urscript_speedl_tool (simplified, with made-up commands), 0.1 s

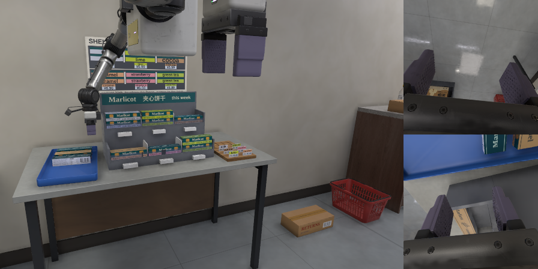R -536 344 1325, 0 100 0, -35 0 94, 58. L 40 5 420, 0 100 0, -38 0 92, 94. Base. Camera 529, 1 25 97, 100 -3 0

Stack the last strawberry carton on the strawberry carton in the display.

right: speedl(in_tool([0.186, 0.095, 0.121, 0.00, 0.00, 0.00]), a=5)
right: rq_move(98)
left: speedl(in_tool([0.000, 0.000, 0.000, 0.00, 0.00, 0.00]), a=5)
left: rq_move(0)
set_base([0.000, 0.000, 0.00])
